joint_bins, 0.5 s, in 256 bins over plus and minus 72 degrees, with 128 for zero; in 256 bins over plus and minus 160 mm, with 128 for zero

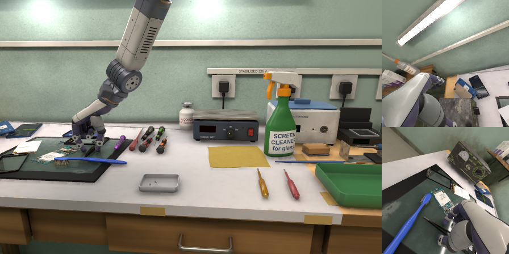R joints -60 127 8 106 14 16 59, 438 -310 20, 0 0 -100, 43 90 0, 12, tips 14 28 125, 15 65 126, 7 43 74, -10 40 66, -22 39 59. L joints 94 7 -67 79 54 -98 62, 623 -36 365, 0 0 -100, -100 0 0, 96, tips 15 12 123, 21 -106 124, 4 -106 125, -13 -107 122, -28 -104 102. Torso joints 662. Base. Camera -316 -272 278, 88 -40 -27, -41 -91 0

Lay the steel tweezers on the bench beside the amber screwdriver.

129 128 127 128 128 128 128 0 128 136 128 129 120 128 128 128 128 128 128 128 128 128 128 128 128 128 128 128 128 128 255 128 128 128 128 128 128 128 128 128 128 128 128 128 128 128 128 128 128 128
